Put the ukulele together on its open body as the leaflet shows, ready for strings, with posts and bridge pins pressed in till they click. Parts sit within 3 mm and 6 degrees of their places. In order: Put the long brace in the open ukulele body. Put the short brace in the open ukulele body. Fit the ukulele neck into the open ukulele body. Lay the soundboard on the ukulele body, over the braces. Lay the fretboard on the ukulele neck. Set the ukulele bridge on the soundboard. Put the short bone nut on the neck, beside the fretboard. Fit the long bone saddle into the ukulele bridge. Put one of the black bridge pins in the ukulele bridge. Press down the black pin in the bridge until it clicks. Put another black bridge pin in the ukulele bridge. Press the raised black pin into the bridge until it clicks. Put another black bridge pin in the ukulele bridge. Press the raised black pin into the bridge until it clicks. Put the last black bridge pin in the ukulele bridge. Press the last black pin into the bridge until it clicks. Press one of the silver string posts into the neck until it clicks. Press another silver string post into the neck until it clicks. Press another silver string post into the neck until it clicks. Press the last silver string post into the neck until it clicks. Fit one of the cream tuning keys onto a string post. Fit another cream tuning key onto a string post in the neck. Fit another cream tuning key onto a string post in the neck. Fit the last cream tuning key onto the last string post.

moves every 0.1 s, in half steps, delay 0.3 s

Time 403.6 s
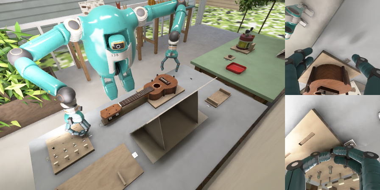C542 R413656348502596472600499504004t500489629i512509630m488509631e353574402 L547645480491596472595500468090t500554645i512447647m488447647e570555560

Rt500503497i500497498m500499499
Rt500504497i500497498m500498499
hold
Rt500505498i500495498m500498499
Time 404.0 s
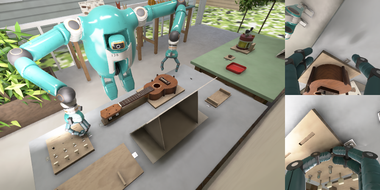C542 R413656348502596472600499504002t500489629i512509630m488507630e353574402 L547646480491596472595500468090t500554645i512447647m488447647e570555560

hold
R500498500
R500496500m500498500
R500494498i500494497
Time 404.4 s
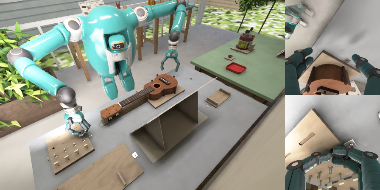C542 R413656348502596472600499504000t500490629i512509630m488505629e353574402 L547645480491596472595500468090t500554645i512447647m488447647e570555560

Ri500493497
R500498500t500503498i500494497m500501500
Rt500501499i500495498m500502501
hold
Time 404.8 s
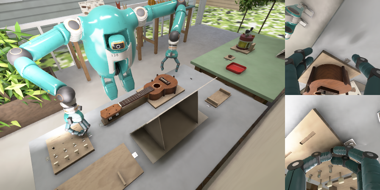C542 R413655348502596472600499504000t500490629i512510631m488503629e353574402 L547645480491596472595500468090t500554645i512447647m488447647e570555560

R500494500
R500484500t500502499i500496498
R506472503
R517460512500502500500
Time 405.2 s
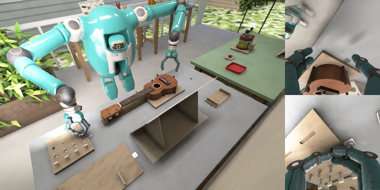C542 R413655348502596472600499504000t500490630i512509631m488505629e353574402 L547645480491596472595500468090t500554645i512447647m488447647e570555560

R535450528500504500500
R557444544502506500500
R575448556502508498500
R586454565502510498500
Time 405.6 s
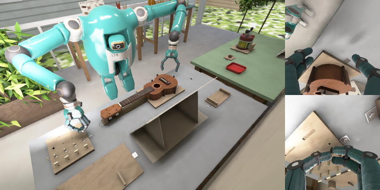C542 R416648350502596471600499503000t500490630i512509631m488505630e352571402 L547645480491596472595500468090t500554645i512447647m488447647e570555560

R590460568502510498500e557502473
R592466568502510498500
R593472570502510498500
R593474572502508498500
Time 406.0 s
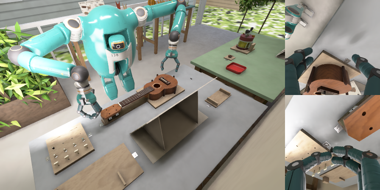C542 R432637363501596472600497496000t500490630i512509631m488505630e358570399 L547645480491596472595500468090t500554645i512447647m488447647e570555560

R593476572502508498500
R593480570502508498500
R593482572502508500500
R595484572502508498500e609504500
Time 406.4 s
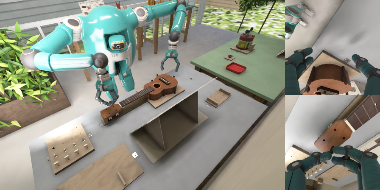C542 R453630379501596473599496489000t500490630i512509631m488505630e375572393 L547645480491596472595500468090t500554645i512447647m488447647e570555560

R595488572502508498500e608500508
R595490572502508498500
R595492574502506498500
R595496574502506498500e608482528
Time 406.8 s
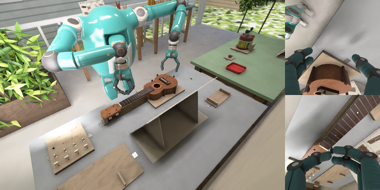C542 R474626395501597474598494483000t500490630i512509631m488505630e398575392 L547645480491596472595500468090t500554645i512447647m488447647e570555560

R595498572502508498500e605474536
R595498572502510496500i500496497e602488547
R595502574502510496500
R593510572502508496500i500495497
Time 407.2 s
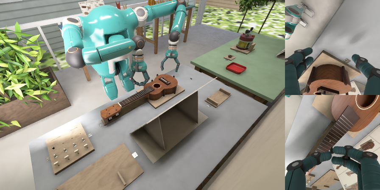C542 R495625411500597475597494477000t500490630i512509631m488505630e422574397 L547646480491596473595500468090t500554645i512447647m488447647e570555560

R593514570500508496500t500503499m500499500
R588520568500508498500
R577528560502508498500t500504498i500494497m500499499
R562536545502508496500i500494496m500499499
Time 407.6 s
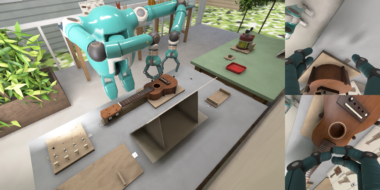C542 R515626427501597476595492470000t500490630i512509631m488505630e444573409 L547645480491596472595500468090t500554645i512447647m488447647e570555560

R542538529t500505497i500493496m500499499
R522532516500502498500
R511520507m500499500
R504508504500500498500
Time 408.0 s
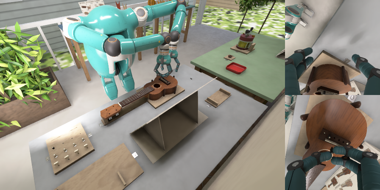C542 R531633439500597477593492464000t500490630i512509631m488504629e460575426 L547645480491596472595500469090t500554645i512447647m488447647e570555560

hold
hold
hold
hold
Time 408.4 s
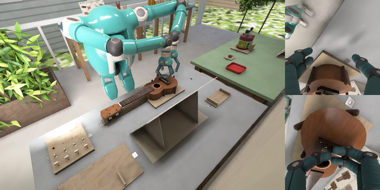C542 R533637441501597477593491464000t500490630i512509631m488503629e462577431 L547645480491596472595500468090t500554645i512447647m488447647e570555560

R500500500496500504500 L515492490500508500500
R500500498493498509500 L532486480500516500500
R502500500489498511500 L549490474502530500500
R502500500489498513500 L557498471502544500500
R502500500491498511500 L553508470498552502500
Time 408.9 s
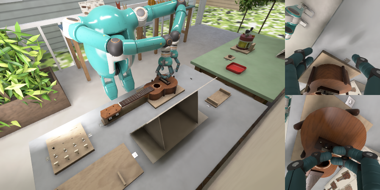C542 R533637440500597476593491464000t500490630i512509631m488503629e462577431 L548645479490596473594500466090t500554645i512447647m488447647e570555560

R500500500493498507500 L547514468498556502500
L540510463498550500500
R500500500498500500500 L535502456496538500500
L528500463498524500500
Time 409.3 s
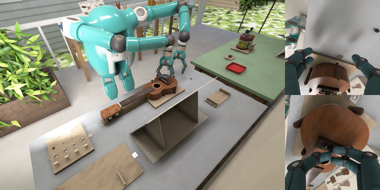C542 R533637440491595469594497465000t500490630i512509631m488503629e466576438 L559644473482596477580500440090t500554645i512447647m488447647e572558555

L519502474500514500500
L509502487
L502502496498502498500
hold
